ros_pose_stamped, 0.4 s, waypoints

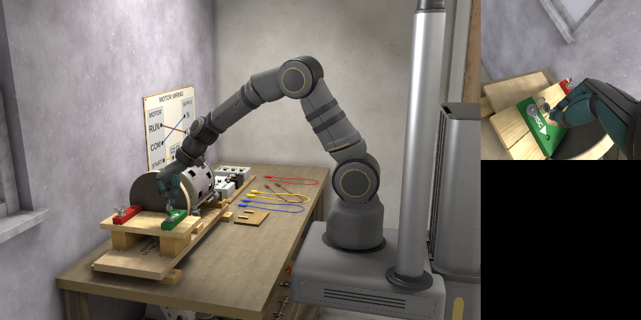R 558 -22 188, 0 0 -100, 95 30 0, 0, tips 14 32 105, 14 44 106, 5 38 54. Base. Camera -3 1042 612, 30 -92 -26, -95 -31 -2
pose: {position: {x: 0.5578, y: -0.0224, z: 0.1880}, orientation: {x: -0.590, y: -0.808, z: 0.000, w: 0.002}}
gripper: {position: 0.0000}
thumb: {thumb_x: 0.0137, thumb_y: 0.0316, thumb_z: 0.1047}
index: {index_x: 0.0139, index_y: 0.0436, index_z: 0.1055}
middle: {middle_x: 0.0053, middle_y: 0.0378, middle_z: 0.0539}
base: {forward: 0.0000, left: 0.0000, turn_left: 0.000}

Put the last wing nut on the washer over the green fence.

pose: {position: {x: 0.5580, y: -0.0215, z: 0.1863}, orientation: {x: -0.589, y: -0.808, z: -0.002, w: 0.002}}
gripper: {position: 0.0003}
thumb: {thumb_x: 0.0156, thumb_y: 0.0400, thumb_z: 0.1019}
index: {index_x: 0.0145, index_y: 0.0398, index_z: 0.1043}
middle: {middle_x: 0.0053, middle_y: 0.0378, middle_z: 0.0538}
base: {forward: 0.0000, left: 0.0002, turn_left: 0.000}
